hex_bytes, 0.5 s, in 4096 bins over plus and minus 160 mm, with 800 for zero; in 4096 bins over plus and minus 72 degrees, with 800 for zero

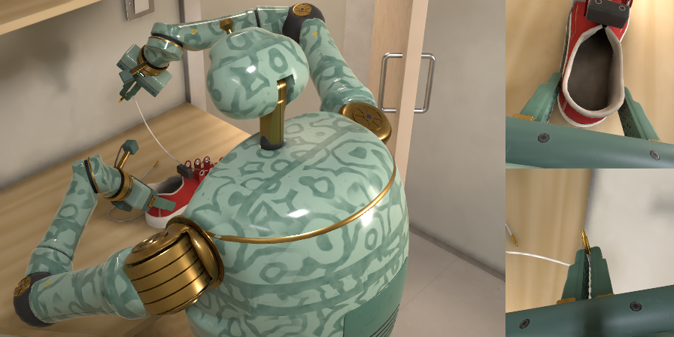R -303 831 1503, -54 77 34, -75 -62 23, 5. L -221 982 1296, 52 67 53, 71 1 -71, 63. Base. Camera 1041, -1 57 82, 100 1 0

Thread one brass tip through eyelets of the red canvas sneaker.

8EE52E83E932935563FEC800800800800800800833800800800
